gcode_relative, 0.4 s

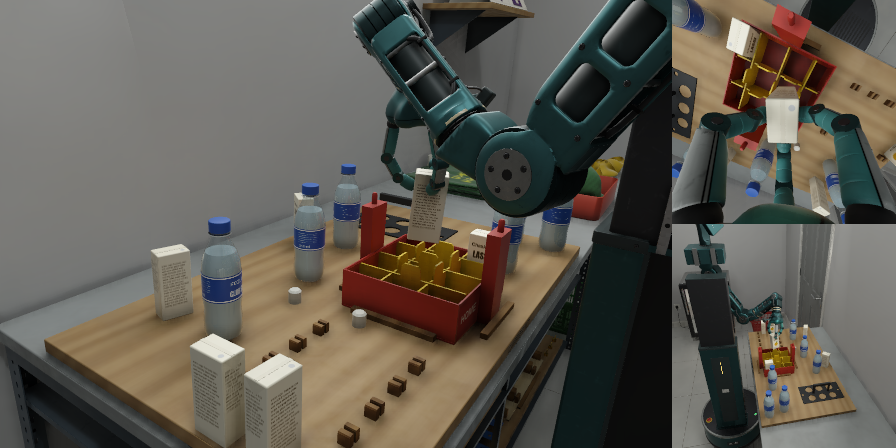R -103 -368 242, -15 7 -99, 99 -6 -16, 29, tips 0 -25 151, 21 12 152, -17 10 150. Base. Camera 595 -11 434, -76 -57 -32, -61 79 3

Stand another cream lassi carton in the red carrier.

G91 G1 X-83.7 Y-9.0 Z-5.0 A1.0 B-0.9 C-16.0 S14.8
M100 (middle) -1.0 0.0 2.1
